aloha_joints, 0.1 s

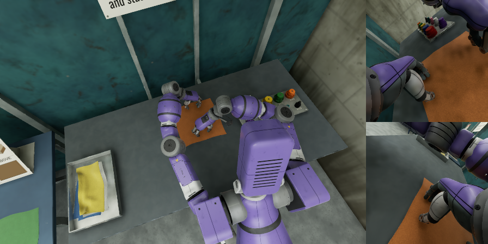R joints 128 23 -72 97 101 -72 -17, 504 67 22, 0 0 -100, 0 100 0, 45, tips 15 17 125, 24 76 126, 6 77 125, -10 40 66. L joints 133 14 -71 36 110 -89 -66, 680 68 22, 0 0 -100, 1 100 0, 44, tips 15 -17 124, 24 -77 125, 6 -77 125, -10 -41 66. Torso joints 190. Base. Camera 91 235 989, 46 -7 -88, -30 -95 -8
[2.316, 0.251, -1.237, 0.628, 1.911, -1.556, -1.156, 0.46, 0.015, -0.017, 0.124, 0.024, -0.077, 0.125, 0.006, -0.077, 0.125, -0.010, -0.041, 0.066, 2.233, 0.409, -1.258, 1.689, 1.754, -1.253, -0.298, 0.47, 0.015, 0.017, 0.125, 0.024, 0.076, 0.126, 0.006, 0.077, 0.125, -0.010, 0.040, 0.066, 0.190, 0.000, 0.000, 0.000]

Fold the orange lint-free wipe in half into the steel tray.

[2.310, 0.254, -1.236, 0.633, 1.909, -1.551, -1.157, 0.46, 0.015, -0.017, 0.124, 0.024, -0.076, 0.125, 0.006, -0.077, 0.125, -0.010, -0.040, 0.066, 2.228, 0.410, -1.261, 1.691, 1.749, -1.249, -0.299, 0.47, 0.015, 0.016, 0.125, 0.024, 0.077, 0.126, 0.006, 0.077, 0.125, -0.010, 0.040, 0.066, 0.190, 0.000, 0.000, 0.000]
